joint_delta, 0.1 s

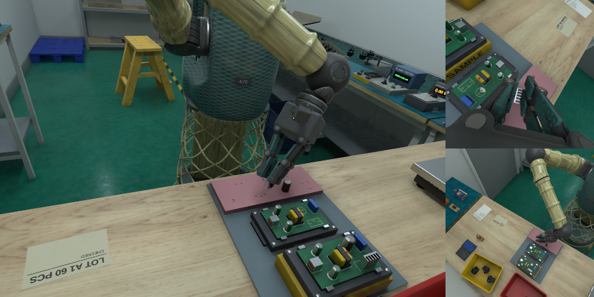R joints 127 17 55 110 91 84 134, 720 -45 93, 37 -45 -81, -77 -63 0, 14. Torso joints 516. Camera 1141 -246 441, -81 17 -56, 14 98 11

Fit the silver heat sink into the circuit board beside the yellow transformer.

R510539509547418420361486
